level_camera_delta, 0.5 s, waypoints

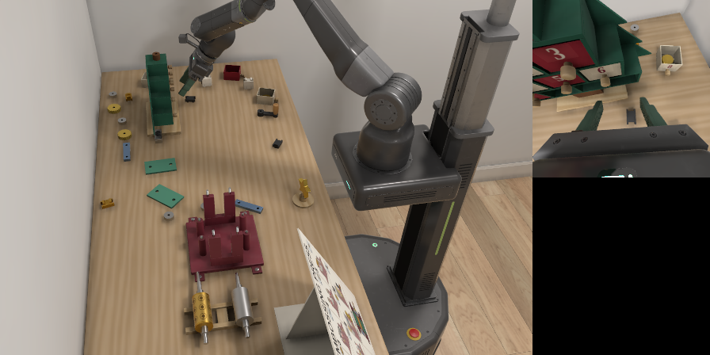R -254 1021 1577, -57 82 -4, -7 0 100, 66. Base. Camera 1097, 1 67 74, 100 -2 0

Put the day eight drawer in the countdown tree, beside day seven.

R454507616500514500500 B500500500
